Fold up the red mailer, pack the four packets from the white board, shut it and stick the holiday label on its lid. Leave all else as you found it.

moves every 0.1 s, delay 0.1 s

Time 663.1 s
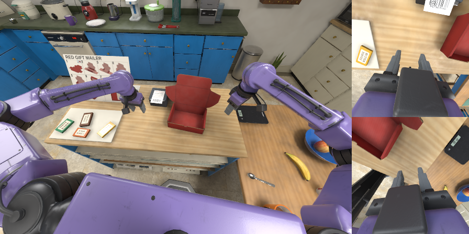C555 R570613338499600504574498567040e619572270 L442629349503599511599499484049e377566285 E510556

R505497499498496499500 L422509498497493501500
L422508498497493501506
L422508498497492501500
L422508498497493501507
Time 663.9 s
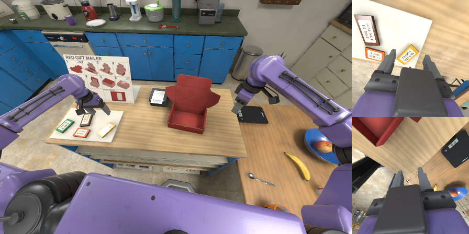C555 R573611338500600500570500572040e619572270 L390634348501600505600499500074e368572265 E510556

L422508499497493501500
L427507499498493501500
L449505499
L475502499
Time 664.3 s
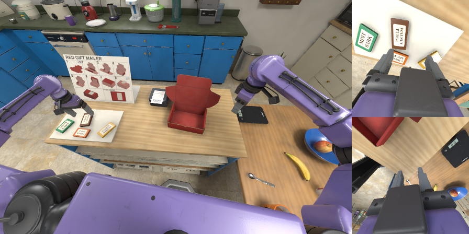C555 R573611338500600500570499572040e619572270 L363637348501600501600499509086e368573264 E510556

hold
L500499499500500501500
hold
L500500500
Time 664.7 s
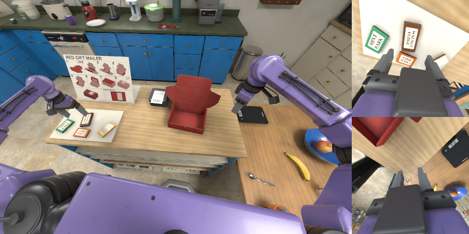C555 R573611338500600500570499572040e619572270 L357638348501600501599499512086e368573265 E510556

R499500500 L499503502
L497518508
L496535515
L495545518
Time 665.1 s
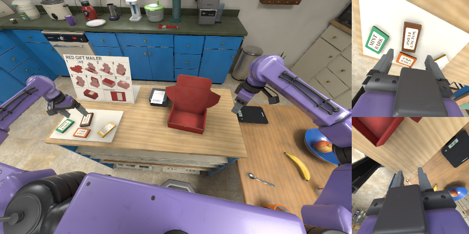C555 R573611338500600500570499572040e619572270 L357639348500600501599499512086e369573266 E510556

L495545518500500500495
L496538511
L498531505501500501493
L499519501
